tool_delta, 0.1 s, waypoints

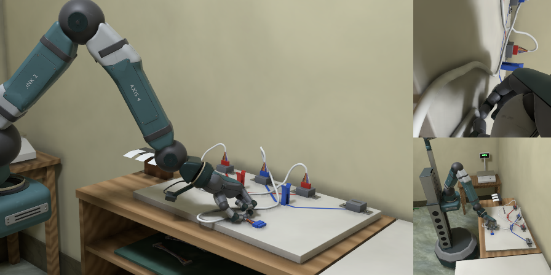R 107 481 1167, 54 67 -51, 69 0 73, 0, tips 18 35 106, 19 51 107, 7 44 73. Base. Camera 505, 0 24 97, 100 -2 0

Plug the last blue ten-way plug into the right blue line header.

R501500501500501500500t501506498i501495497m500500496 B500500500
